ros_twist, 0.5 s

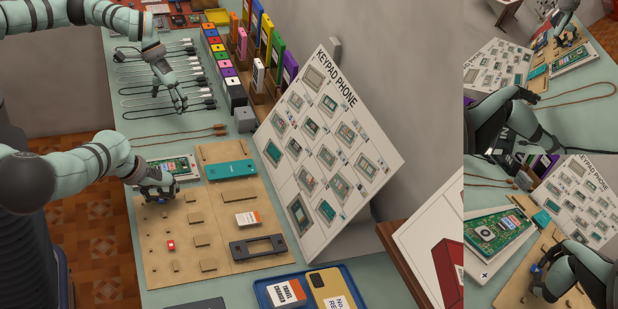R 521 -248 9, 2 0 -100, 100 -3 2, 4, tips 15 26 90, 16 49 93, 5 36 57. L 582 36 70, 0 0 -100, -57 82 0, 81, tips 13 10 103, 18 -89 104, 3 -90 105. Base. Camera 431 -1106 922, 21 71 -67, 97 -25 4

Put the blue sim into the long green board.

right_twist: {linear: {x: 0.002, y: 0.009, z: 0.035}, angular: {x: 0.00, y: 0.00, z: 0.00}}
right_gripper: {position: 0.000}
right_thumb: {thumb_x: 0.000, thumb_y: 0.000, thumb_z: 0.000}
right_index: {index_x: 0.000, index_y: 0.000, index_z: 0.000}
right_middle: {middle_x: 0.000, middle_y: 0.002, middle_z: -0.005}
left_twist: {linear: {x: 0.000, y: -0.001, z: 0.000}, angular: {x: 0.00, y: 0.00, z: 0.00}}
left_gripper: {position: 0.081}
left_thumb: {thumb_x: 0.000, thumb_y: 0.000, thumb_z: 0.000}
left_index: {index_x: 0.000, index_y: 0.000, index_z: 0.000}
left_middle: {middle_x: 0.000, middle_y: 0.000, middle_z: 0.000}
cmd_vel: {linear: {x: 0.000, y: 0.000}, angular: {z: 0.000}}
